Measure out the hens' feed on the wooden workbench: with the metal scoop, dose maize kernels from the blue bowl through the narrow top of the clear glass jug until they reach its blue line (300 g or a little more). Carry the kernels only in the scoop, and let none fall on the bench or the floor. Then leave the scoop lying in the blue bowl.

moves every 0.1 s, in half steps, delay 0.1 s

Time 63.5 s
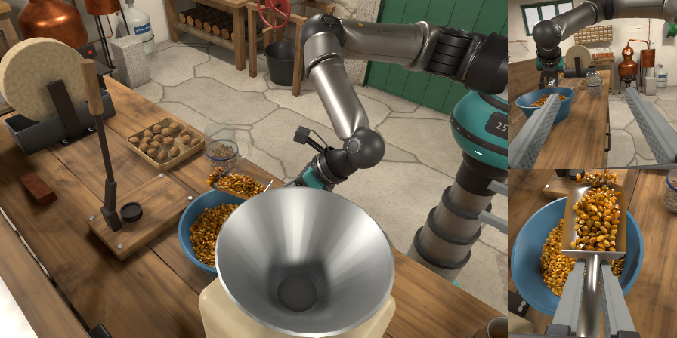C541 R509639384434573518545518587017e535571434 L605617363418492557557500582080e695653375

R475492594501536499500e495504556
R473494597501536499500e498504559
R470494597501534499500e501502559
R470492591500532497500
R470490580497532497500
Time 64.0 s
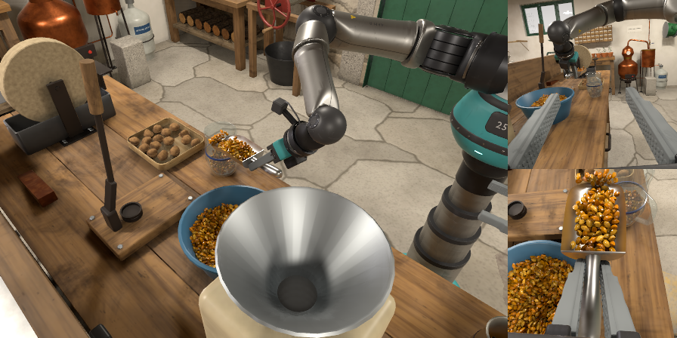C541 R501637410446575539572517568017e534572450 L605617363418492557557500582080e695652375

R471490557492530494500
R471488533485526490500
R474484513479522489500
R476482501475520488500
R477482496474518486500
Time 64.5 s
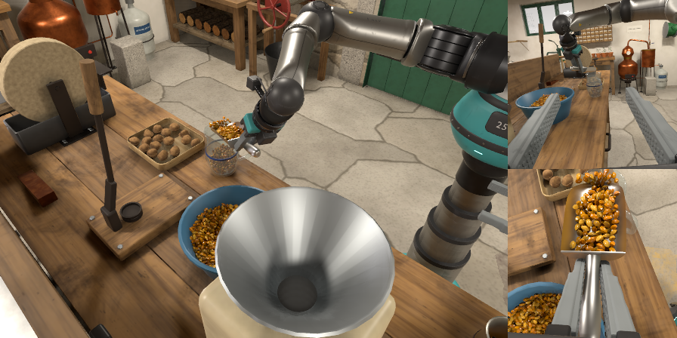C541 R493634421464584540588517545017e536573461 L605617363418492557557500582080e695652375

R477480499474516486500
R480478505471514489500
R483478508469512490500
R483480514471510489500
R482480516469510488500
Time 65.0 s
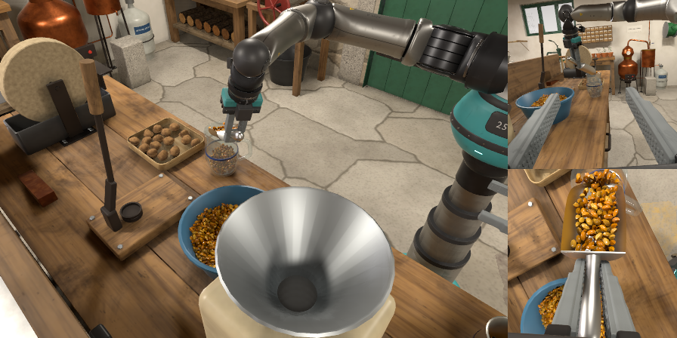C541 R486628422481597515596514526017e537573468 L605617363418492557557500582080e695652375

R482482519468510489500
R484484521468510492500
R487484521469508493500
R489484521472508493500
R489486521472508493500
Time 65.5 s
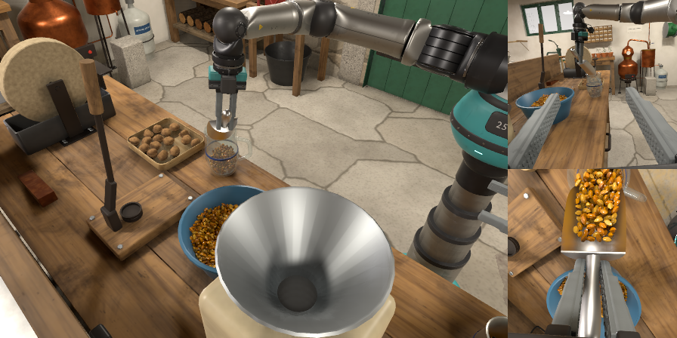C541 R482624427490599489598511514017e540575475 L605617363418492557557500582080e695652375

R489486521472508493500
R491488522475508493500
R491490519476506495500
R492492518477506496500
R492490518477508496500
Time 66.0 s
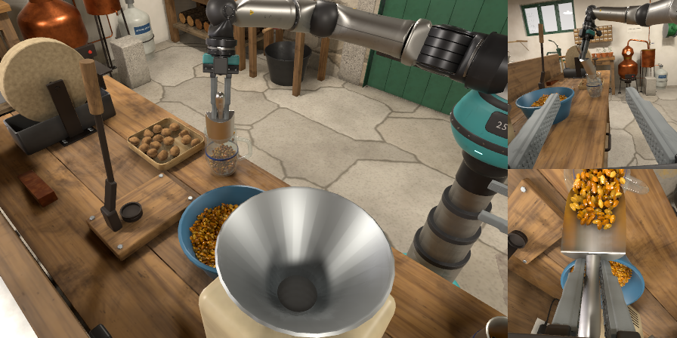C541 R479620432495593465600507504017e543578482 L605617363418492557557500582080e695652375

R494490520479506498500
R494490520480506496500
R494490520480508496500
R495490521479508498500
R496490523479508498500
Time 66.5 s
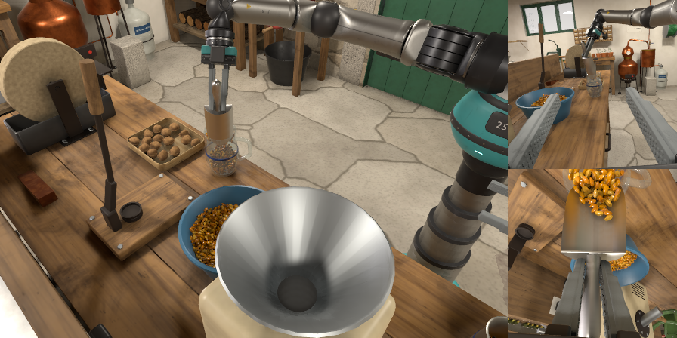C541 R477617438494583445600504495017e546581487 L605617363418492557557500582080e695652375

R495490521479508498500
R495490524477508499500
R496490525476508501500
R498490527475508499500
R498492527475508499500
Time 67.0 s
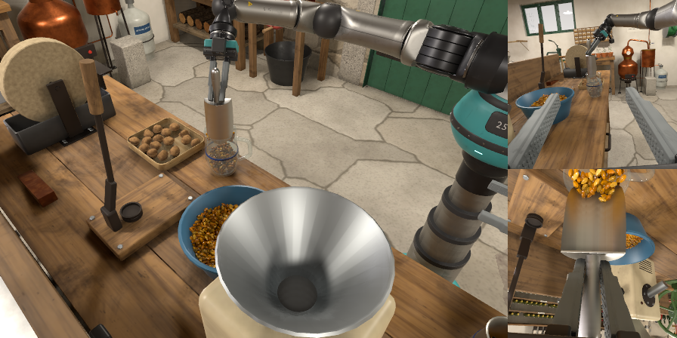C541 R476615444491570430599501488017e549582490 L605617363418492557557500582080e695652375

R499494528475510499500
R500494533473510500500
R502494534472510502500
R503496533469510502500
R503498533469510502500e518524513
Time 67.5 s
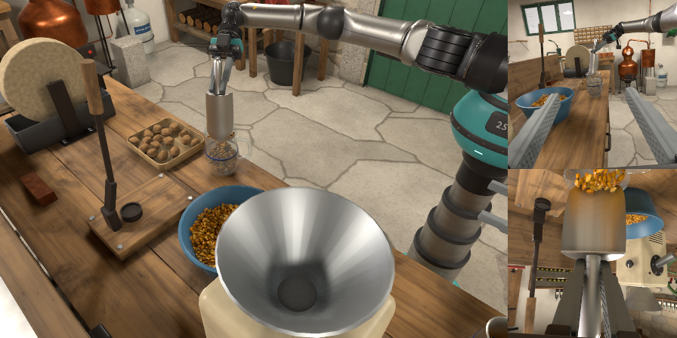C541 R476613453483550415598496479017e553586495 L605617363418492557557500582080e695652375

R503498535467510503500e517524512
R505500531469508505500
R507502529473508503500
R505500520480506502500
R502500511489502502500
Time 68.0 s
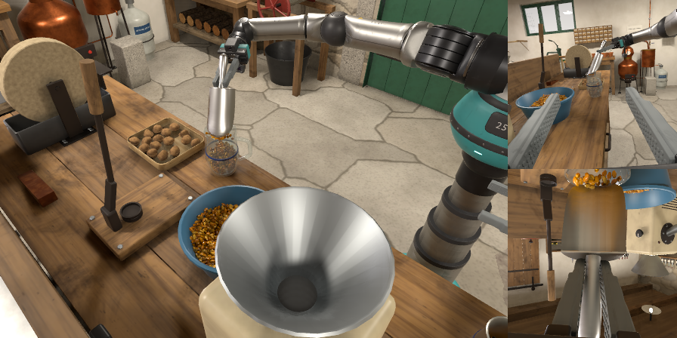C541 R477613462475523406596492472017e557591499 L605617363418492557557500582080e695653375

R501500504496500501500
hold
hold
R500500500
hold
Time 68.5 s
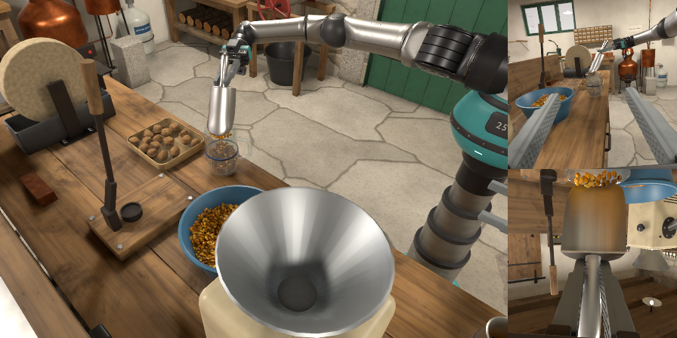C541 R477613463474520406596492472017e557592499 L605617363418492557557500582080e695653375

hold
hold
hold
hold
hold
hold
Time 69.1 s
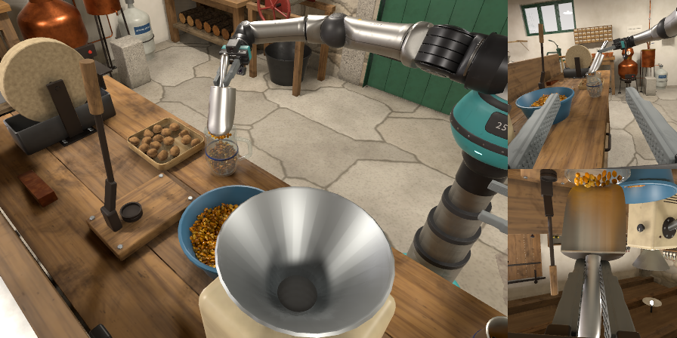C541 R477613463474520406596492472017e557592499 L605617363418492557557500582080e695653375

hold
hold
R500492497501500499500
R499484493504500499500
R499472490510498499500
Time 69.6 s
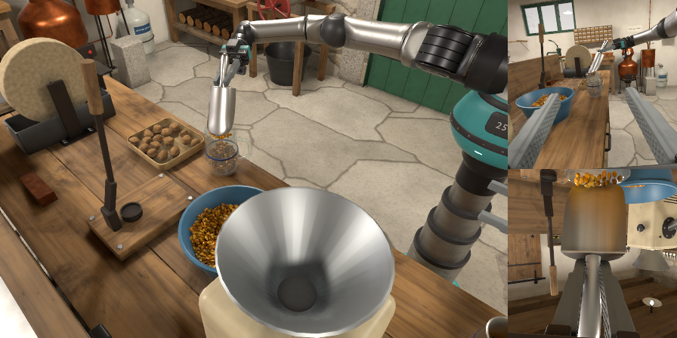C541 R477613462474521406596492472017e557592499 L605617363418492557557500582080e695653375

R496460487514498498500
R496456481519498496500
R496458479517498498500
R498464466514496498500
R503474448511492498500
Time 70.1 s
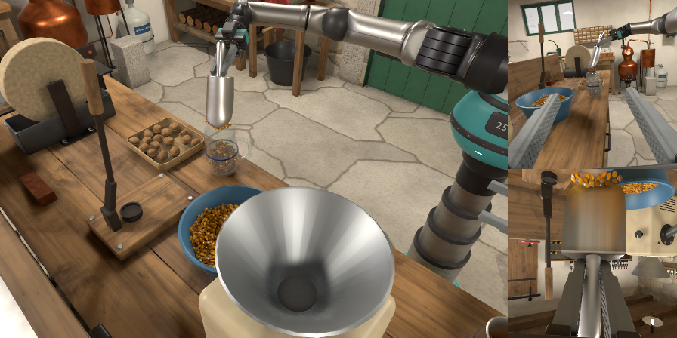C541 R476603458476535409596494473017e557588499 L605617363418492557557500582080e695653375

R505488424507488499500
R509496404503486500500
R511504394501486501500
R511504394501486501500
R512504393503484500500
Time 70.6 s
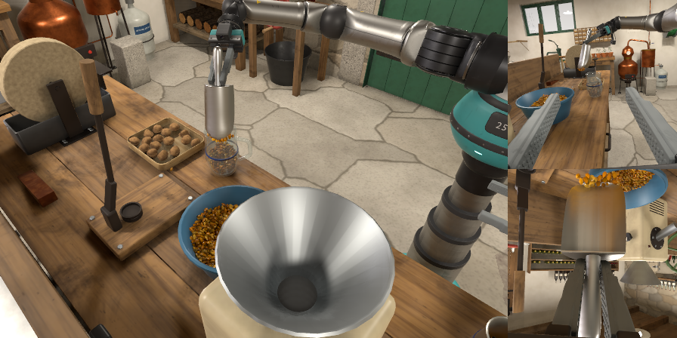C541 R478600436486541410598495483017e554585496 L605617363418492557557500582080e695653375

R512504393503484500500
R512504393501486501500
R511504394501486501500
R512504393503486500500
R512504393503486500500e465480437
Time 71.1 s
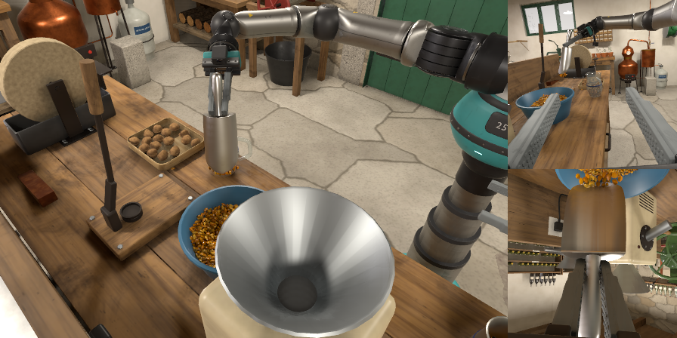C541 R482602406500543410600495497017e545582486 L605617363418492557557500582080e695653375

R512504393503486500500
R511506397503486503500
R512526410501486501500
R511540424500488500500
R511560441500490500500
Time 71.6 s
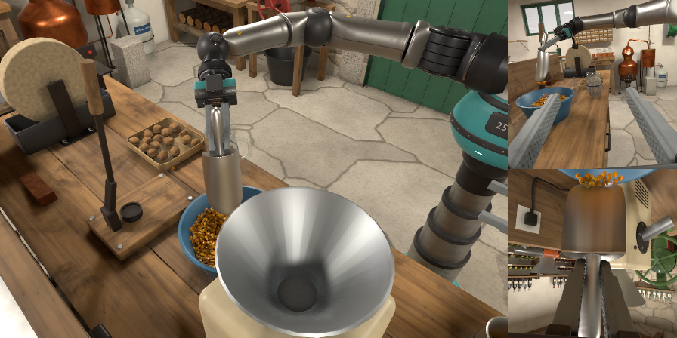C541 R486606377512545412599495512017e536579467 L605617363418492557557500582080e695653375

R510576455499492501500
R510584464499492501500
R508580473500494500500
R503570489499496499500
R496560507
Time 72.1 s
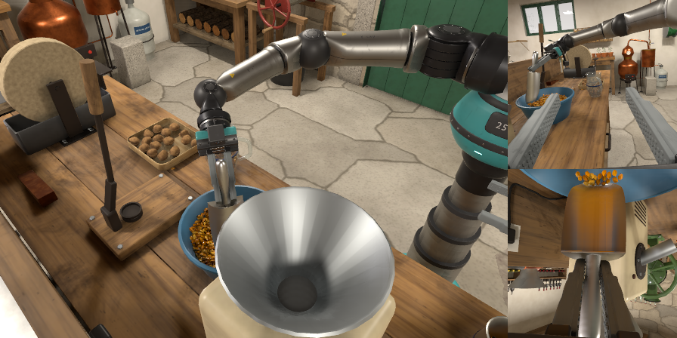C541 R489626365520544413598495520017e534587454 L605617363418492557557500582080e695653375

R489548524500498500500
R488538531504498502500
R486526535513496505500
R486518535519494509500
R488512528525492512500
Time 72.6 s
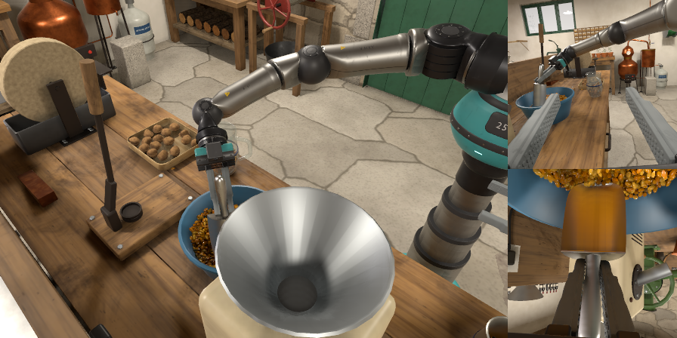C541 R487639371522547414597495522017e534593449 L605617363418492557557500582080e695653375

R489508521529490514500
R494506511531488515500
R498506504532486517500
R504508496531486518500
R508510488531486518500
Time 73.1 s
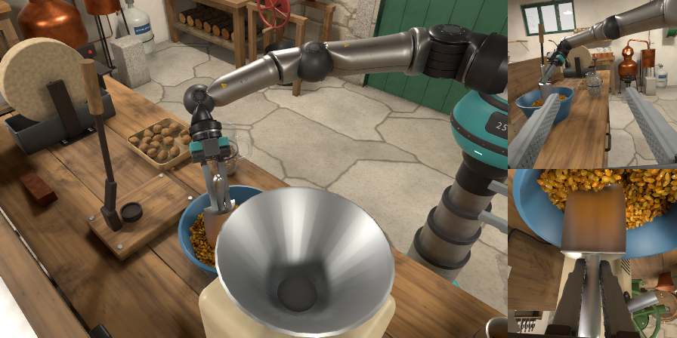C541 R485641375523572434594502534017e533586441 L605617363418492557557500582080e695653375

R512512483530486521500
R515512481530484521500
R516512485529484522500
R518514484529484522500
R517516486526486522500e505466482
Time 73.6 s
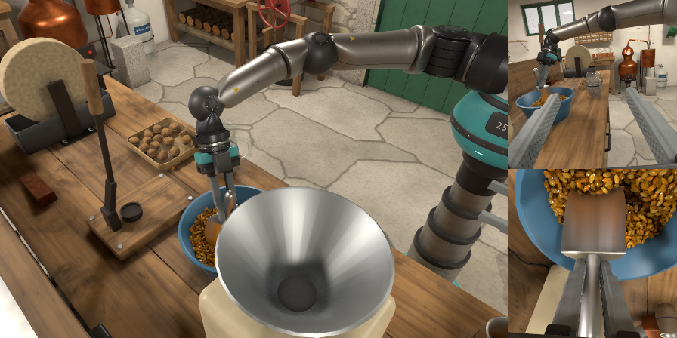C541 R490644370515590459587508549017e534579436 L605617363418492557557500582080e695653375

R519518488525486524500e503472486
R519518491526484525500e503482486
R517518489526484525500
R516518493523484525500e503488483
R516514496522484526500e503492492
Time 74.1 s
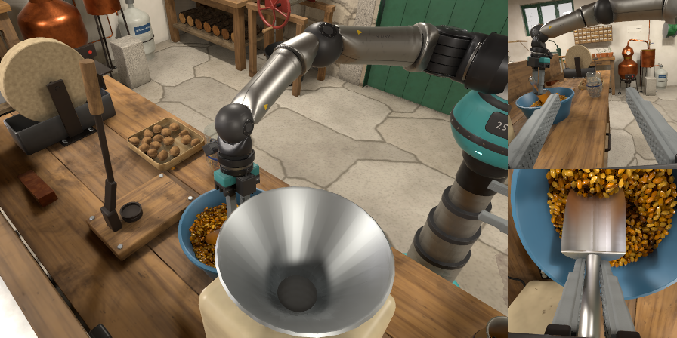C541 R495649368500598481577512563017e535574432 L605617363418492557557500582080e695653375

R517510501522482526500e503492494
R515506502520482528500e503490497
R514504503519482526500e501496499
R514504506519482526500e501498499
R517500506517482527500e501496499
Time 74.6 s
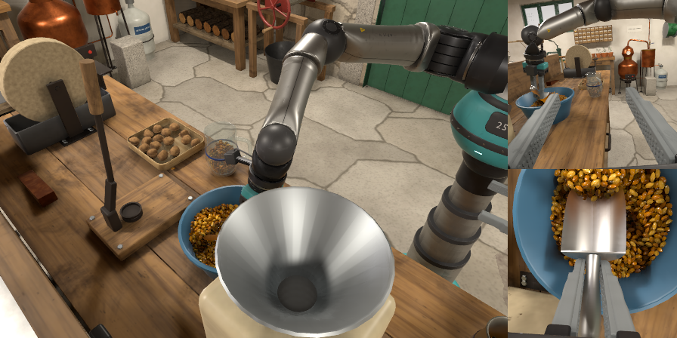C541 R500652368478597497562516577017e535572431 L605617363418492557557500582080e695652375

R518494505516484529500e501496499
R517490506516484529500e502498493
R517488506516486529500e502500493
R517486506515486530500e503496489
R514486506513486532500e502504487
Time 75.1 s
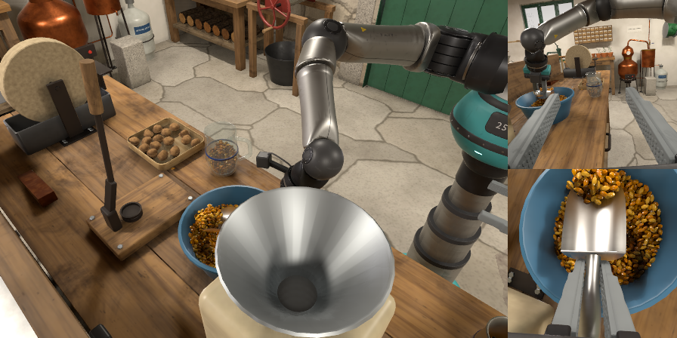C541 R504651370452587506544518588017e536572430 L605617363418492557557500582080e695653375

R511486506514490533500e502512485
R510486505513492534500e502518482
R508484503511492536500e502520482
R507482504511494536500
R504482504511494536500 L500500500
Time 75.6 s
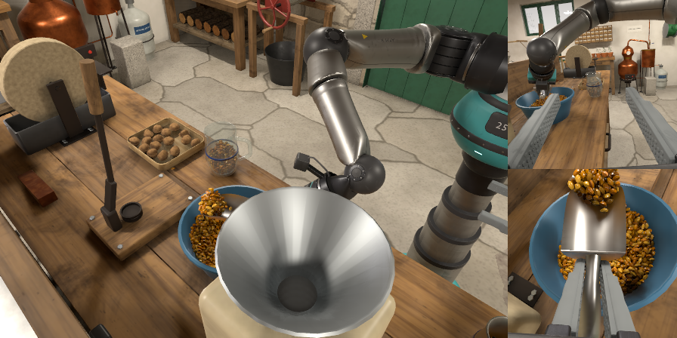C541 R507647371426567508527519594017e536575425 L605617363418492557557500582080e695653375

R498482504511494536500
R496482507510494534500
R500484506510494531500
R521504496506496519500
R536520491503500506500
